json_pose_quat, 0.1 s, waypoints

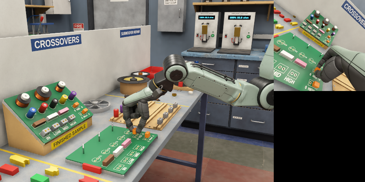R 367 478 897, 4 2 -100, 90 44 4, 0, tips 20 42 148, 22 68 150, 8 54 76, -13 52 67. Base. Camera -332 948 1279, 79 -54 -28, -56 -83 0
{"arm": {"position": [0.367, 0.478, 0.897], "rotation": [0.011, 0.528, 0.849, 0.018], "gripper": 0.000, "thumb": [0.020, 0.042, 0.148], "index": [0.022, 0.068, 0.150], "middle": [0.008, 0.054, 0.076], "ring": [-0.013, 0.052, 0.067]}, "base": [0.000, 0.000, 0.000]}

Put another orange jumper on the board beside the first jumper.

{"arm": {"position": [0.366, 0.478, 0.894], "rotation": [0.012, 0.531, 0.847, 0.022], "thumb": [0.021, 0.055, 0.144], "index": [0.025, 0.055, 0.145], "middle": [0.008, 0.053, 0.077]}}
